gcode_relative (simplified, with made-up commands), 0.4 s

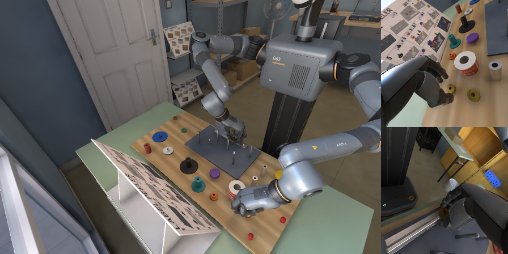R 451 -58 46, 0 -1 -100, -55 84 -1, 22, tips 16 28 123, 25 67 125, 6 67 125, -13 41 58. L 710 180 55, 0 -1 -100, -61 79 0, 38, tips 17 -20 124, 26 -74 125, 6 -75 125, -13 -40 67. Base. Camera 1032 287 662, -52 -57 -64, -70 71 -6

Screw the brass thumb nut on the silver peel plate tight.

T1 G91 G1 X0.3 Y0.8 Z0.2 A0.2 B0.5 C42.2 S32.8
T1 M100 (thumb) 0.1 -3.9 0.0
T1 M100 (index) 0.3 5.2 -0.8
T1 M100 (middle) 0.0 5.6 0.2
T1 M100 (ring) -0.1 -1.4 6.8
T2 G91 G1 X0.0 Y0.0 Z0.0 A0.0 B0.0 C0.0 S38.2
